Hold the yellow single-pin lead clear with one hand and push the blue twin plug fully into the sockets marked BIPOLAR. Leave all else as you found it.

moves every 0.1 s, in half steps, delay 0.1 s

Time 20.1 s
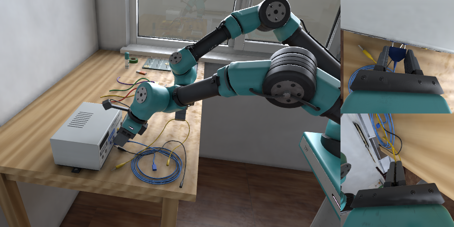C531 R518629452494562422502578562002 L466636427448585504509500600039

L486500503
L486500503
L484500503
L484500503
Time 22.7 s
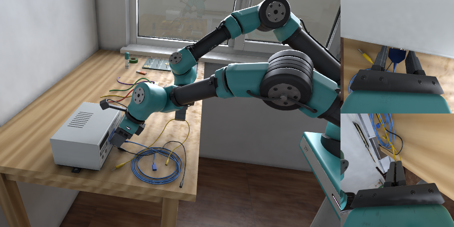C531 R518629452494562422502578562002 L464636428448585505510501600045

L506504500
L506506500500502500500
L506508500500504500500
L504506498
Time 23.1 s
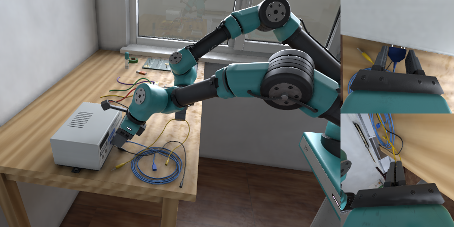C531 R518629452494562422502578562002 L465637428448585505510501599045

hold
L500500500
L500500502502500500460
L500500500502500500460
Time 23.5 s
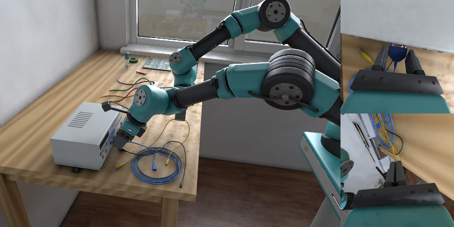C531 R518629452494562422502578562002 L465637427448585505511501599045

L500500500500500500460
L500500500500500500490
L500500500500500500490
L500500500500500500490
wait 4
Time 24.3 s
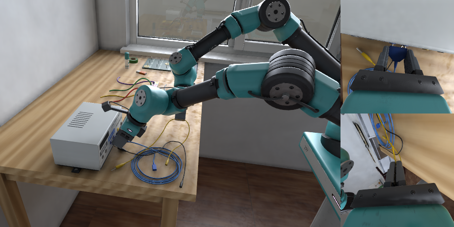C531 R518629452494562422502578562002 L465637427448585506511500599039

L496500502
L492500501
L488502501
L486502503
L484502503
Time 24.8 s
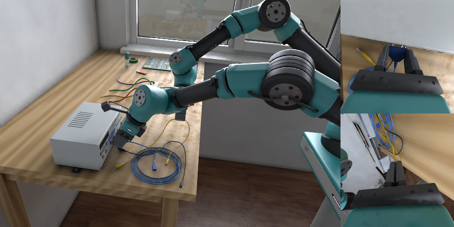C531 R518628452494562422502578562002 L465637427448585506511500599039

hold
L488502501
hold
hold
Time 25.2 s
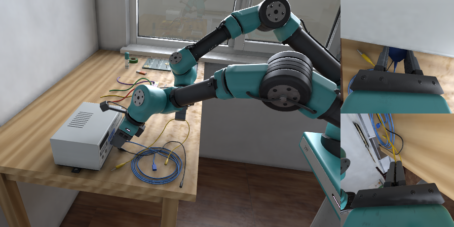C531 R518628452494562422502578562002 L464637428448586506511500599039

L496502502
L502502502
hold
hold
